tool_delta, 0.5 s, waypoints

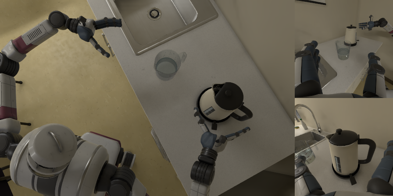R 293 920 115, 41 21 89, 91 0 -42, 126, tips 0 -102 125, 23 103 129, 0 103 129, -23 102 129. L -150 907 451, 95 8 -31, -31 8 -95, 126, tips 0 76 145, 23 -74 146, 0 -74 147, -23 -74 147. Camera 1135, 0 98 21, 100 0 0

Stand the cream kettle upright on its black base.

R560499463500483500500t500500500i500500500m500500500r500500500 L499500500500500500500t500500500i500500500m500500500r500500500
